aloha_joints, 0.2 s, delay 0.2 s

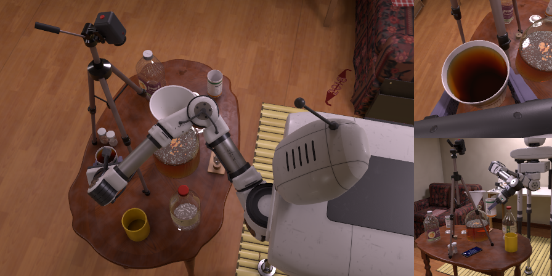R joints 50 118 -99 109 -107 103 124, 768 -119 332, 27 -72 -64, -93 -36 1, 65. Torso joints 668. Base. Camera 320 482 1639, 10 -50 -86, -98 -20 0
[0.865, 2.052, -1.719, 1.901, -1.866, 1.800, 2.157, 0.59, 0.668, 0.000, 0.000, 0.000]

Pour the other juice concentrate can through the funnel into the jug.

[1.150, 2.072, -1.394, 2.028, -1.873, 1.808, 1.860, 0.50, 0.669, 0.000, 0.000, 0.000]
